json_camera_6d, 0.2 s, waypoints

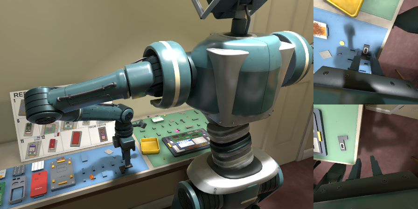R 420 75 1166, 0 90 44, 70 -31 64, 27. L -123 221 958, 0 90 43, 41 40 -82, 27. Base. Camera 656, 0 -90 -44
{"right": {"position": [0.420, 0.075, 1.166], "rotation": [-0.716, -0.305, 0.628, 0.699, -0.312, 0.644], "gripper": 0.027}, "left": {"position": [-0.123, 0.221, 0.958], "rotation": [0.914, -0.179, 0.365, 0.406, 0.396, -0.823], "gripper": 0.027}, "base": [0.000, 0.000, 0.000]}

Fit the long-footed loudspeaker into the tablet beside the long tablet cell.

{"right": {"position": [0.420, 0.075, 1.166], "rotation": [-0.716, -0.305, 0.628, 0.698, -0.312, 0.644], "gripper": 0.027}, "left": {"position": [-0.122, 0.224, 0.960], "rotation": [0.915, -0.179, 0.363, 0.404, 0.396, -0.824], "gripper": 0.027}, "base": [0.000, 0.000, 0.000]}
